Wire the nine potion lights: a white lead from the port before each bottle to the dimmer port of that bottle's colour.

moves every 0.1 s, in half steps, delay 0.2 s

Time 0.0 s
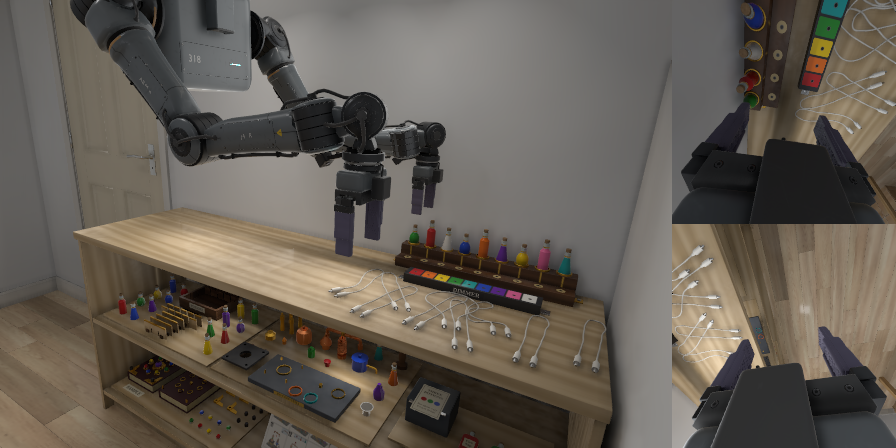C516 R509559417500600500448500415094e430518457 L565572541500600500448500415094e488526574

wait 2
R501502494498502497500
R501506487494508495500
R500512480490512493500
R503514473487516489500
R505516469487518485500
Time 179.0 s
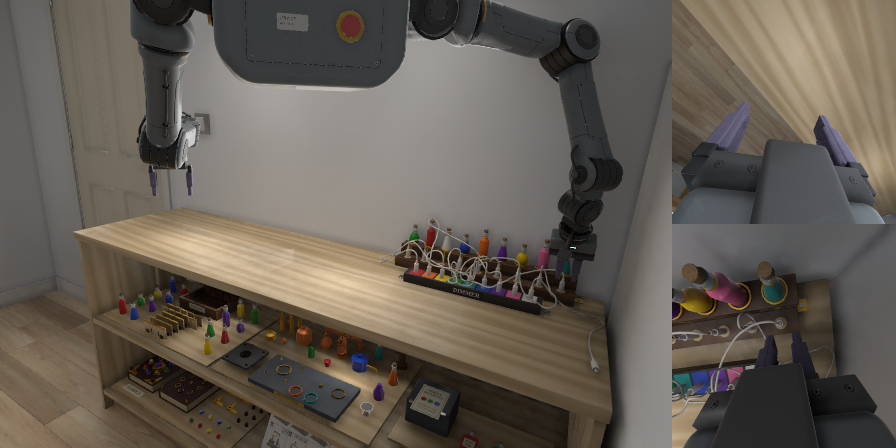C516 R649599488520593530587497451024e625466491 L371572568500600500598500521094e399525489

R485462442466494517500
R482482434466494517500
R480498428464496516500
R478510422464496516500
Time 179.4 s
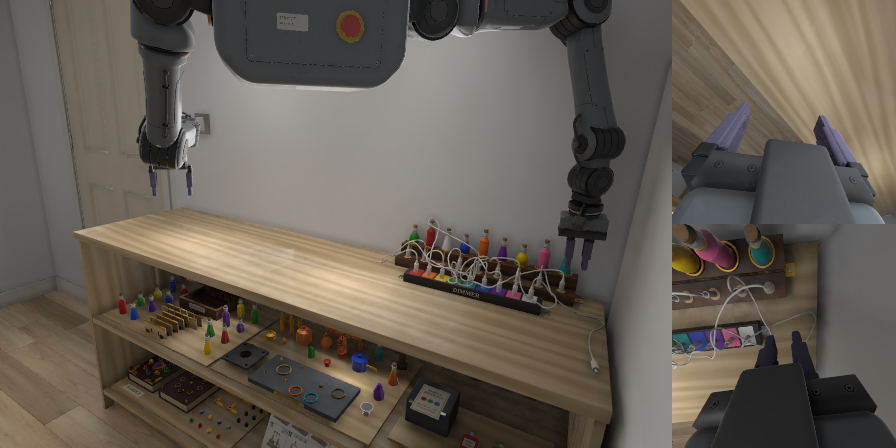C516 R646588476508600505589495455024e626447489 L371572568500600500598500521094e399525489

R477518420464496516500
R477524420464496516500
R477526423466494514500
R477528420466494514500
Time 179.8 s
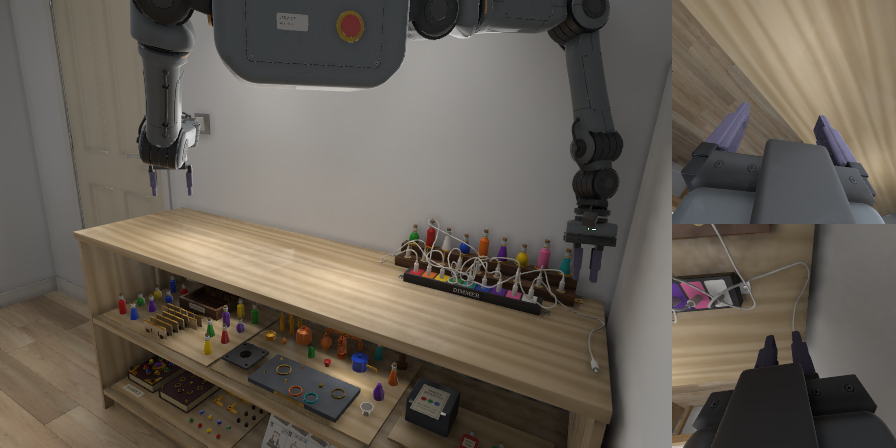C516 R641591459496598478591495460024e626449490 L371572568500600500598500521094e399525489

R478530422464496516500
R478532425464496516500
R479532426466494514500
R479534426466494514500
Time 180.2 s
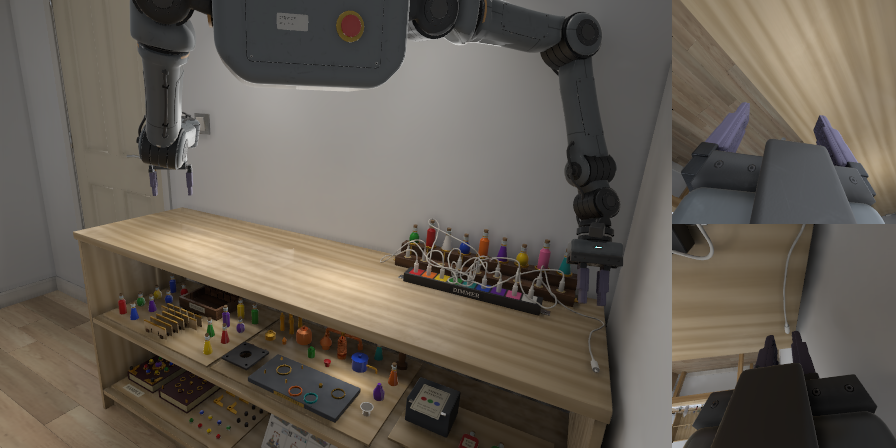C516 R636597442486587453593496464024e625462491 L371572568500600500598500521094e399525489

R478536425466496514500e469600505
R482536434464496516500e458608503
R489538457466494514500
R493534476473496510500
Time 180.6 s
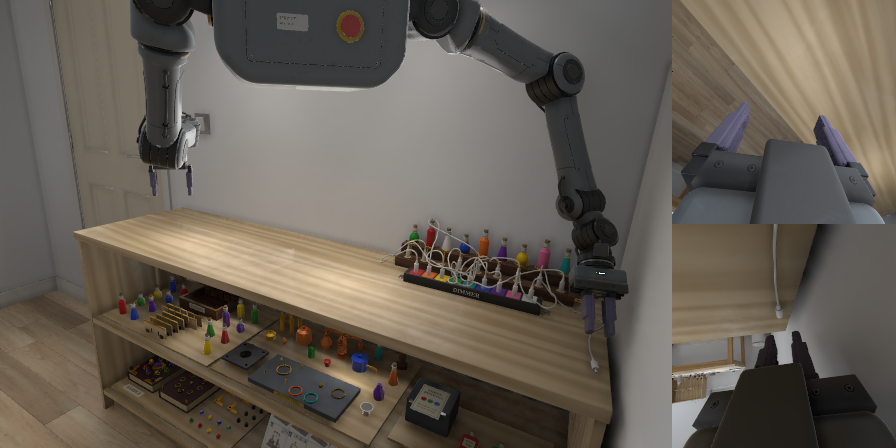C516 R631605425478570432595498468024e621482491 L371572568500600500598500521094e399525489

R497528490
R500518500
hold
hold
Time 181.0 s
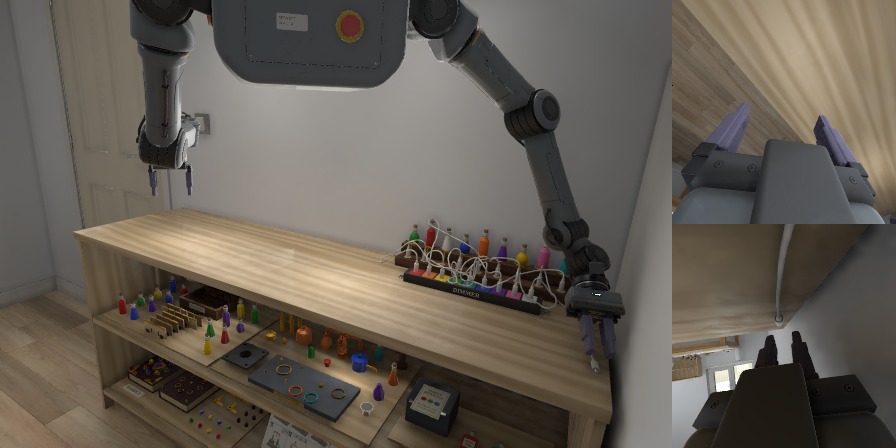C516 R630612420476557422596500470024e611501490 L371572568500600500598500521094e399525489

R500500500
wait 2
R501514502500504500500
R500526503500506500500
R497528500500506503500
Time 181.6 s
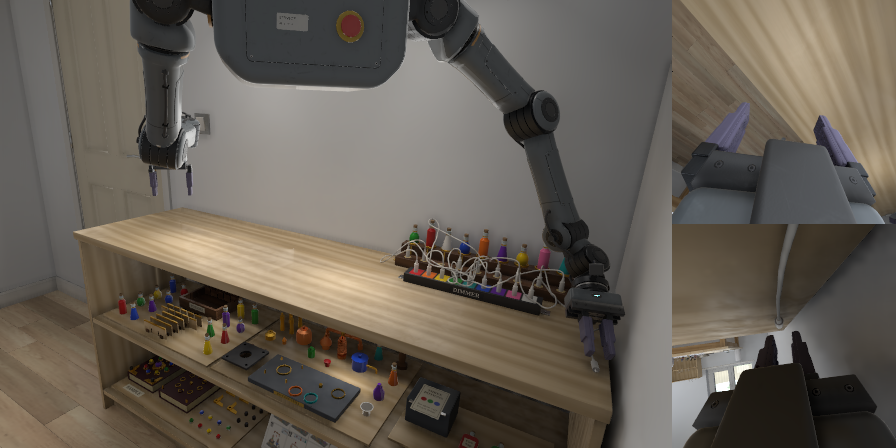C516 R630612421476557422596500471024e610502490 L371572568500600500598500521094e399525489

R499522498
R502512499
hold
hold
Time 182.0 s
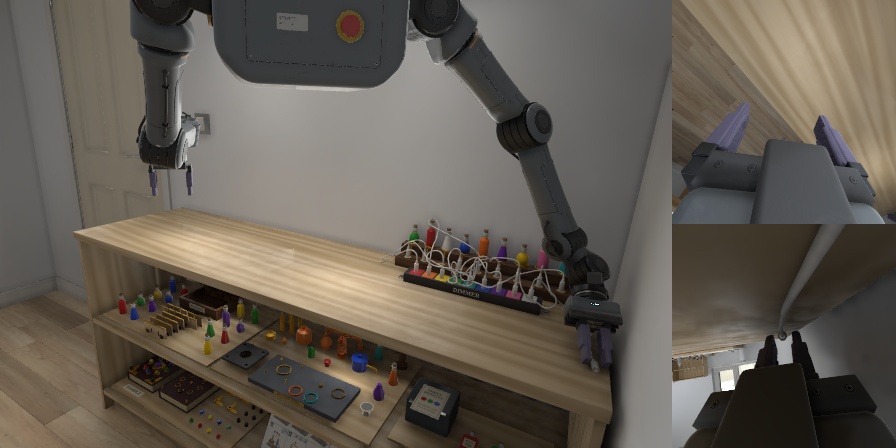C516 R630617421473557422594500467024e605509486 L371572568500600500598500521094e399525489

R502504499502500499477
hold
hold
hold
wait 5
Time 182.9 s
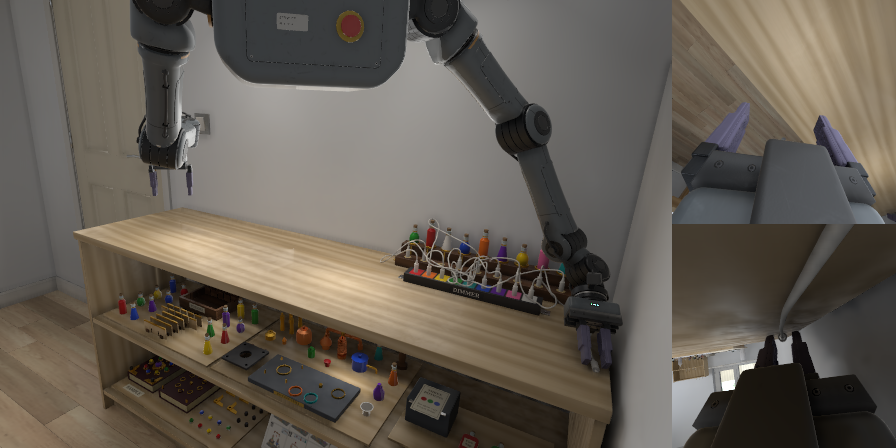C516 R630617421473557422594500467024e605510486 L371572568500600500598500521094e399525489

hold
R502500499503498500500
R499480506510498497500
R493456515521498495500e573396516
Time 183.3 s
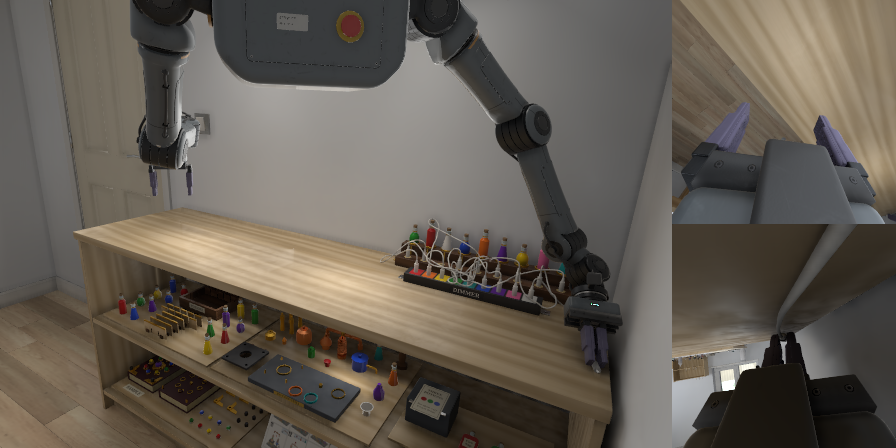C516 R630617421473557422594500467010e605510486 L371572568500600500598500521094e399525489

R490442534524498495500e574376511
R477442564526498496500
R466446586526498496500
R463446593528498495500
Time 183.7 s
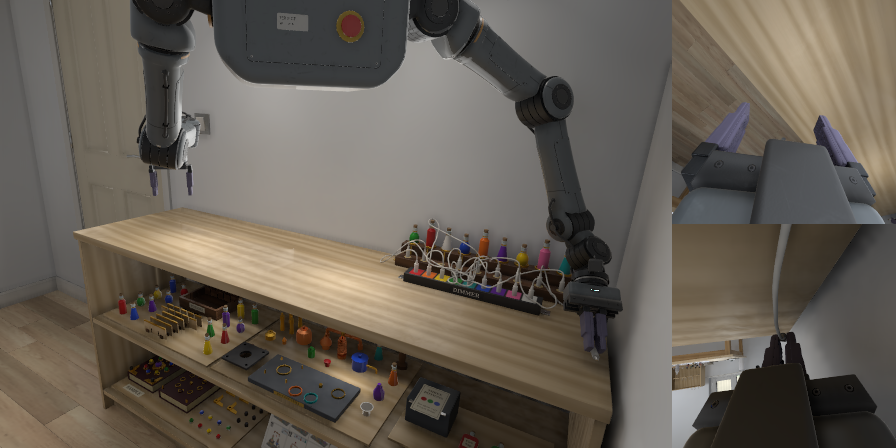C516 R628610425476567430595501469010e617491489 L371572568500600500598500521094e399525489

R462446591528498495500
R461444590528498495500
R462446591528496495500
R462448591529496496500
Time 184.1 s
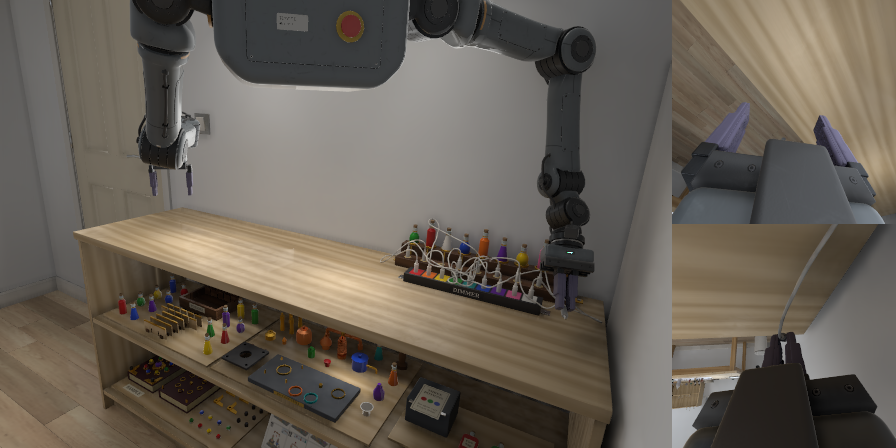C516 R621597444482581445596503472010e625466492 L371572568500600500598500521094e399525489

R462452594529498496500
R460460598528498495500
R456468600530496493500
R457480605531496495500
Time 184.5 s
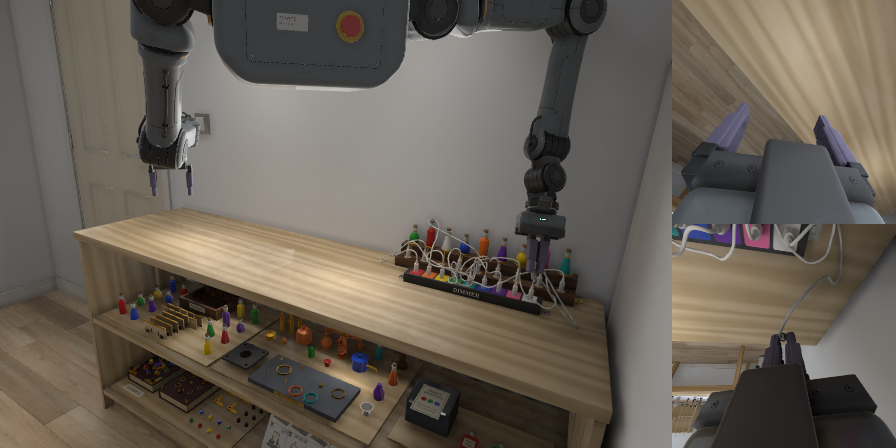C516 R613586465487592464597504475010e625446492 L371572568500600500598500521094e399525489

R456488607531496495500
R455492609531498492500
R455492606531498492500
R456494607531496495500
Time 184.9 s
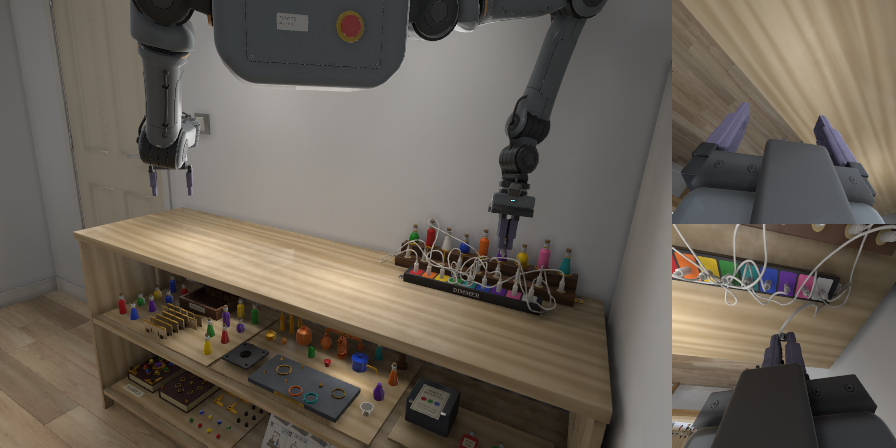C516 R603581488492599486598505479010e625438490 L371572568500600500598500521094e399525489

R458496609531496495500
R455498609533496494500
R456510603533496491500
R460536592534496493500
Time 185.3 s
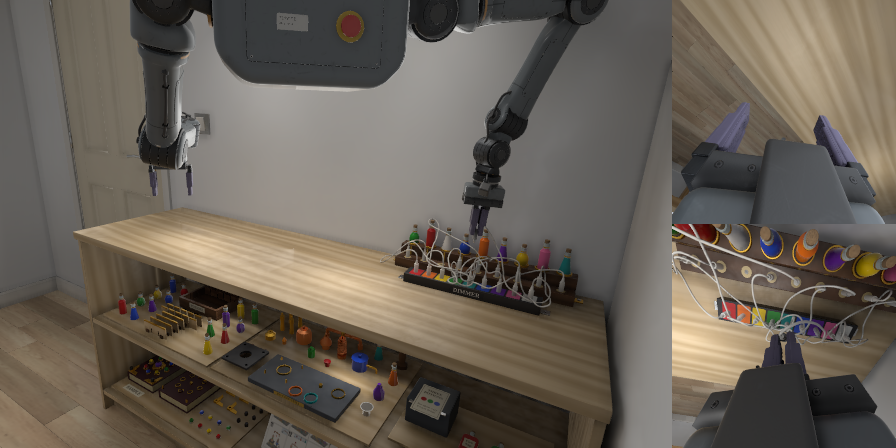C516 R593579512497600509598505482010e625441491 L371572568500600500598500521094e399525489

R466560576534496493500
R476578552534496493500
R483586532534496493500
R491584509534496493500
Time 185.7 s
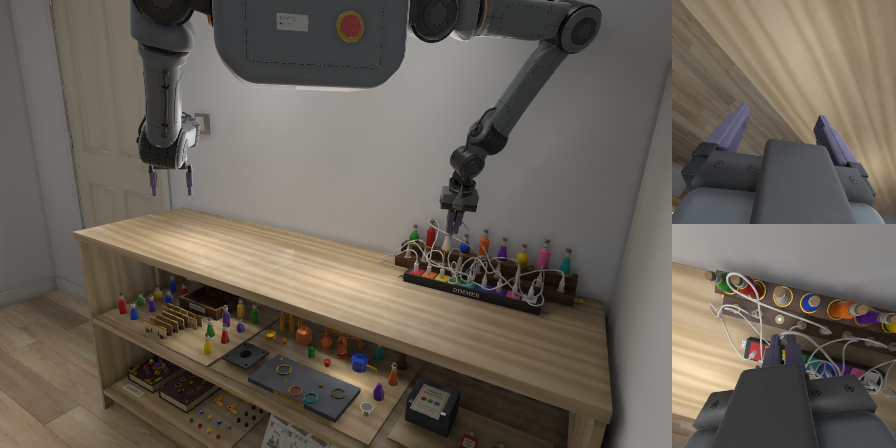C516 R585586533502594534599503486010e625457495 L371572568500600500598500521094e399525489

R498570494530498493500e471602501
R501538492516498496500e481556501
R502510499
hold
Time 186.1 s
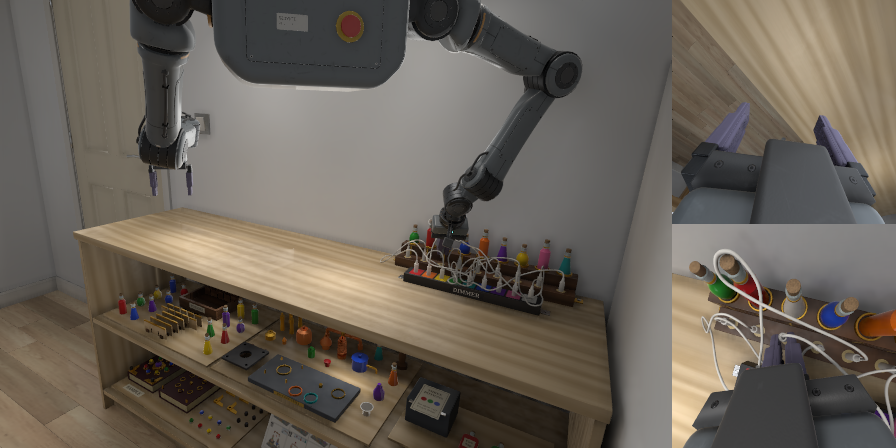C516 R582604537505583555599501489010e620481496 L371572568500600500598500521094e399525489

R502502499500500500500
hold
hold
R500508497
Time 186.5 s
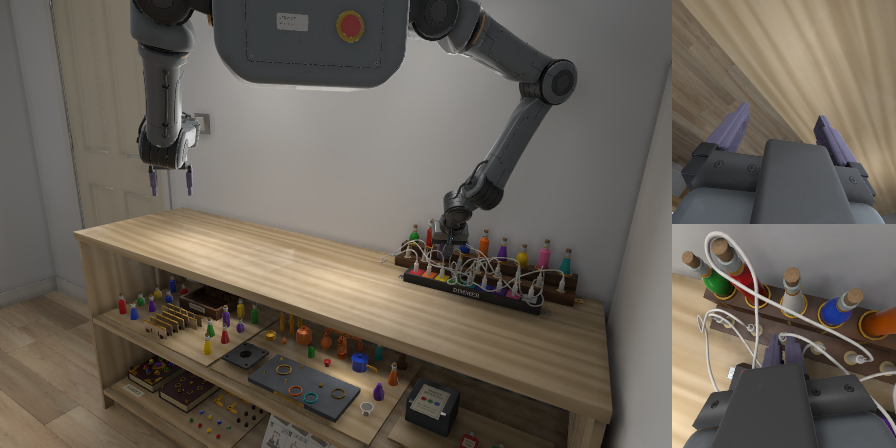C516 R582605537506582557599500490010e619483496 L371572568500600500598500521094e399525489

R500516497
R499518498
R499516498
R499516498
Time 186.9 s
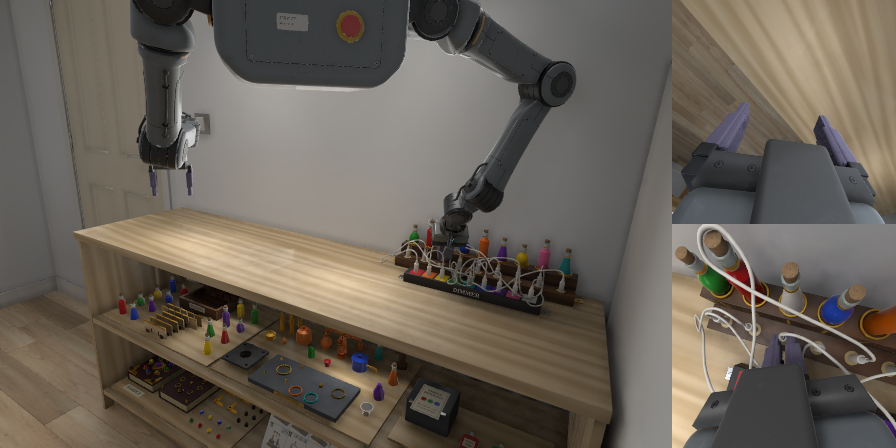C516 R582607536506582557599500490010e619484496 L371572568500600500598500521094e399525489

R499518496
R499518496
R499520496
hold
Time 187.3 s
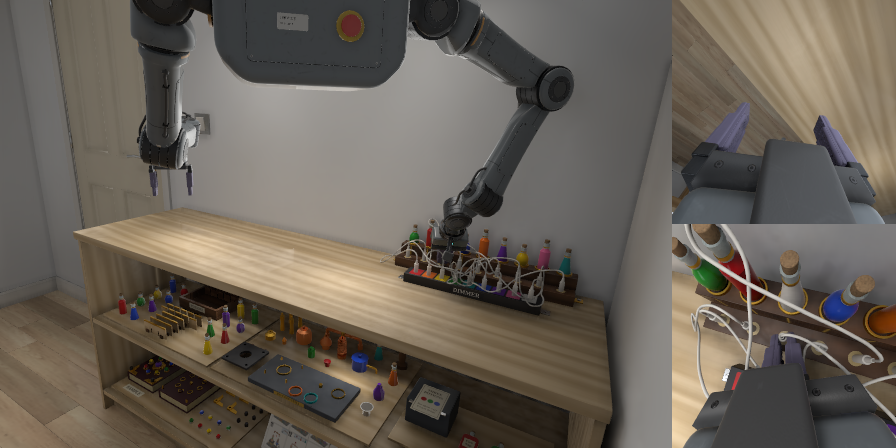C516 R582609536506581558599501490010e618487496 L371572568500600500598500521094e399525489

hold
R499506498
R500498500
hold
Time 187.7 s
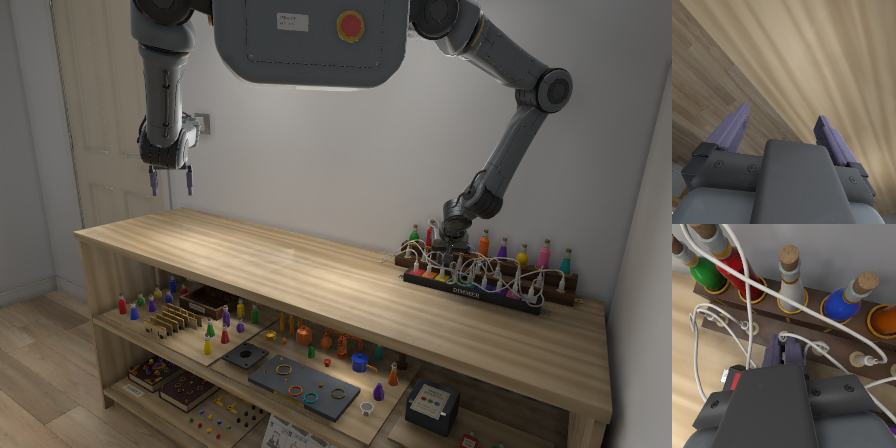C516 R582610536506581559599501490010e617488496 L371572568500600500598500521094e399525489

hold
hold
R500498500500500500516
hold
hold
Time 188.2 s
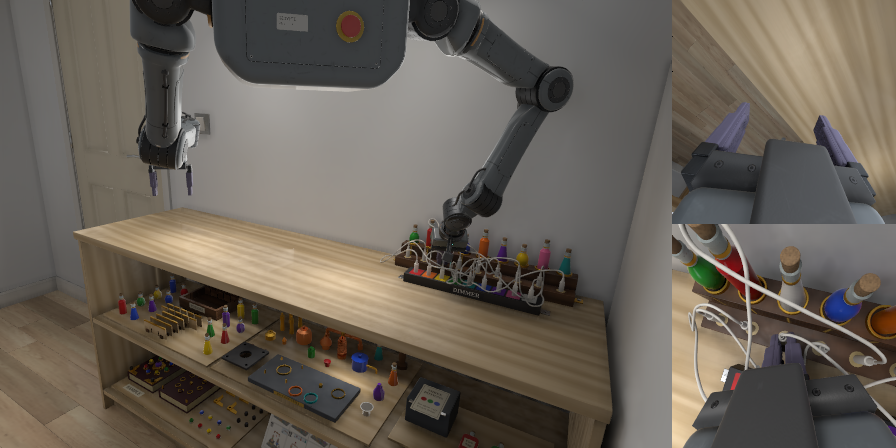C516 R582610536506582557599500490010e618487496 L371572568500600500598500521094e399525489

hold
hold
hold
R499484491498504501500
R495456476494512502500
